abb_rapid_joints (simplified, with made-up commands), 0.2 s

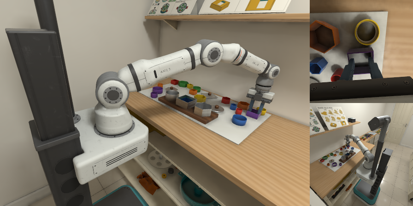R joints 23 65 44 0 71 -28, 741 -293 35, 0 0 -100, 8 -100 0, 32. Torso joints 502. Base. Camera -187 -531 433, 59 68 -43, 77 -64 4
MoveAbsJ [23.2,65.4,43.6,-0.2,71.0,-27.6], v10, fine, tool0;
g_MoveTo 32.5;
Set_torso [501.8];
Set_base [0.0,0.0,0.0];

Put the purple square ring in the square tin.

MoveAbsJ [23.0,62.1,46.0,-0.3,71.9,-27.4], v150, fine, tool0;
g_MoveTo 35.9;
